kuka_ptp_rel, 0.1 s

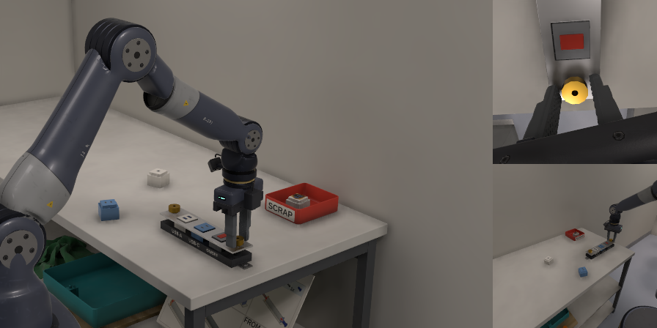R joints -6 45 77 0 58 -104, 564 50 55, 0 0 -100, 94 33 0, 34. Torso joints 465. Base. Camera -328 -1209 772, 55 76 -34, 82 -58 3

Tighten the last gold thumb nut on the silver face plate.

PTP_REL {A1 -0.03, A2 0.08, A3 -0.10, A4 -0.03, A5 0.13, A6 -11.51}
